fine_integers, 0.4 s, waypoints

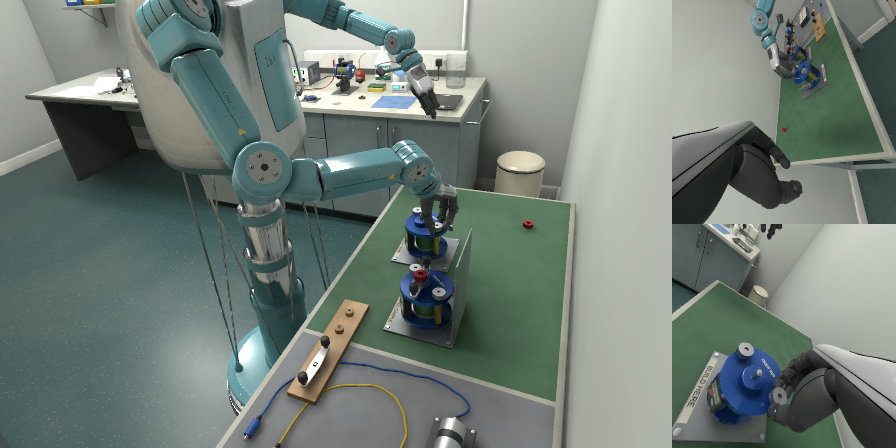R 480 -138 99, 0 0 -100, 66 75 -1, 16, tips 14 31 123, 24 63 125, 6 61 124. L 459 297 210, 31 14 -94, -42 91 0, 11, tips 16 -28 124, 16 -65 125, 6 -43 74. Base. Camera 459 -999 656, -20 82 -53, 98 18 -9
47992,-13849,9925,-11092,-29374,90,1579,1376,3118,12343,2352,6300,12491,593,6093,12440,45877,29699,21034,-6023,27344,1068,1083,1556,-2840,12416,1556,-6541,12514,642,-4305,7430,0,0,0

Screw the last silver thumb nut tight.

48074,-13846,9921,-22066,-22345,15,79,1709,4517,11944,2254,5489,12290,584,5401,12240,45889,29749,21035,-6026,27338,1067,1086,1552,-2793,12416,1528,-6461,12513,635,-4293,7369,1,7,1
